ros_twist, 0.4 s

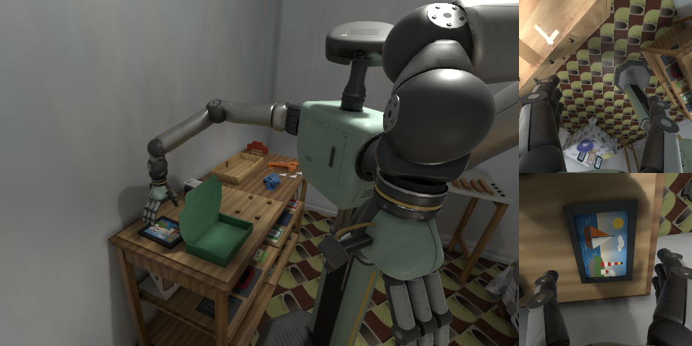R 592 -437 125, 1 0 -100, 76 66 0, 126, tips 0 -82 141, 23 80 143, 0 80 143, -23 80 143. L 366 445 523, 0 0 -100, 0 -100 0, 126, tips 0 76 145, 23 -74 147, 0 -74 147, -23 -74 147. Base. Camera 587 588 798, -36 -83 -43, -93 37 6

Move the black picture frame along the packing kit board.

right_twist: {linear: {x: -0.003, y: -0.004, z: -0.093}, angular: {x: 0.00, y: 0.00, z: 0.00}}
right_gripper: {position: 0.126}
right_thumb: {thumb_x: 0.000, thumb_y: -0.018, thumb_z: -0.014}
right_index: {index_x: 0.000, index_y: 0.018, index_z: -0.013}
right_middle: {middle_x: 0.000, middle_y: 0.018, middle_z: -0.013}
right_ring: {ring_x: 0.000, ring_y: 0.018, ring_z: -0.013}
left_twist: {linear: {x: 0.001, y: 0.000, z: 0.000}, angular: {x: 0.00, y: 0.00, z: 0.00}}
left_gripper: {position: 0.126}
left_thumb: {thumb_x: 0.000, thumb_y: 0.000, thumb_z: 0.000}
left_index: {index_x: 0.000, index_y: 0.000, index_z: 0.000}
left_middle: {middle_x: 0.000, middle_y: 0.000, middle_z: 0.000}
left_ring: {ring_x: 0.000, ring_y: 0.000, ring_z: 0.000}
cmd_vel: {linear: {x: 0.000, y: 0.000}, angular: {z: 0.000}}
